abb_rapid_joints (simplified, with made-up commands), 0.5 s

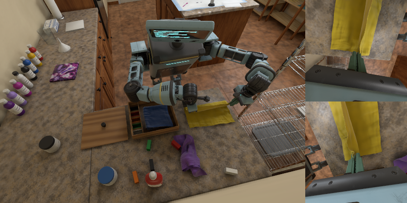R joints 125 17 -79 87 104 -93 -13, 504 -5 996, -10 22 -97, 99 -7 -12, 2. L joints 123 48 -76 91 106 -103 -46, 524 252 996, -12 -20 -97, -99 7 11, 2. Torso joints 363. Base. Camera 932 -287 1763, -57 7 -82, 19 98 -5
T_ROB_R: MoveAbsJ [125.0,17.3,-78.8,86.8,103.8,-92.7,-13.4], v10, fine, tool0;
T_ROB_R: g_MoveTo 1.9;
T_ROB_L: MoveAbsJ [122.6,47.6,-75.5,91.4,105.8,-102.7,-45.7], v10, fine, tool0;
T_ROB_L: g_MoveTo 1.8;
Set_torso [363.1];
Set_base [0.0,0.0,0.0];

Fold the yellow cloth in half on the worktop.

T_ROB_R: MoveAbsJ [122.9,12.3,-80.6,70.8,106.9,-96.0,-21.6], v150, fine, tool0;
T_ROB_R: g_MoveTo 0.0;
T_ROB_L: MoveAbsJ [122.8,36.8,-80.8,70.7,105.9,-107.5,-55.7], v200, fine, tool0;
T_ROB_L: g_MoveTo 0.5;
